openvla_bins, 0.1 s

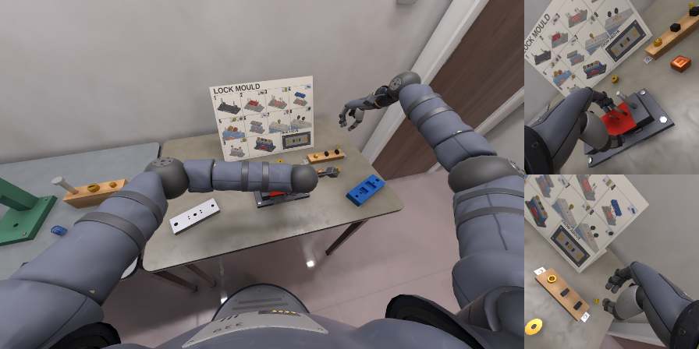R 344 -196 705, 0 64 77, -47 -68 56, 17, tips 15 31 123, 23 64 125, 6 64 125, -10 40 65, -22 39 59. L 79 40 641, -5 59 81, 24 79 -56, 50, tips 15 -12 124, 24 -77 125, 6 -77 125, -10 -43 56, -22 -41 51. Camera 564, 0 -63 -77

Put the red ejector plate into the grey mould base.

128 128 128 128 128 128 64 128 128 128 128 128 128 128 128 128 128 128 128 128 128 128 128 129 129 129 128 128 94 128 128 128 128 128 128 128 128 128 128 128 128 128 128 128
